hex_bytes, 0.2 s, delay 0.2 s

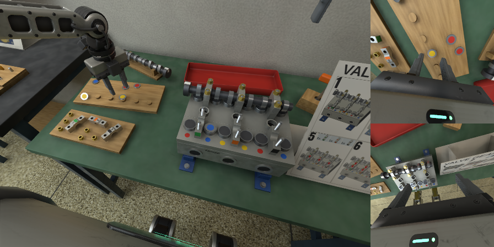R 279 112 296, 0 100 0, 97 0 -25, 110. L -233 391 448, 1 100 0, 70 -1 71, 42. Base. Head 14 53. Camera 462, 0 80 60, 100 0 0

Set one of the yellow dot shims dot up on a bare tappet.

8008008008008008000007FB7FA88E8008008009F3800800800800800
